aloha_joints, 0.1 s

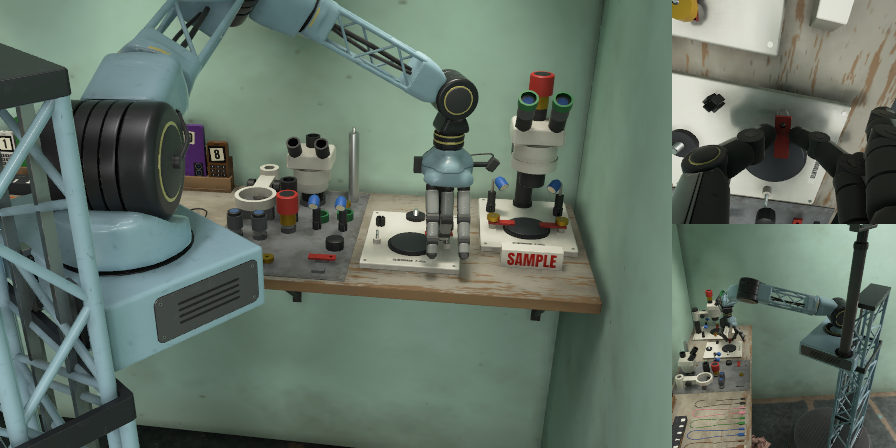R joints -42 72 -57 88 -112 -60 -80, 796 100 59, -1 1 -100, -70 -71 0, 13, tips 0 -21 176, 30 102 174, 0 15 178, -30 95 176. Torso joints 605. Base. Camera -305 -753 717, 62 66 -43, 73 -69 -1
[-0.731, 1.248, -0.989, 1.543, -1.963, -1.043, -1.400, 0.08, 0.000, -0.021, 0.176, 0.030, 0.102, 0.174, 0.000, 0.015, 0.178, -0.030, 0.095, 0.176, 0.605, 0.000, 0.000, 0.000]

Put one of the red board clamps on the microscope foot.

[-0.730, 1.252, -0.988, 1.537, -1.964, -1.044, -1.395, 0.00, 0.000, -0.015, 0.174, 0.030, 0.108, 0.170, 0.000, 0.008, 0.175, -0.030, 0.095, 0.176, 0.605, 0.000, 0.000, 0.000]
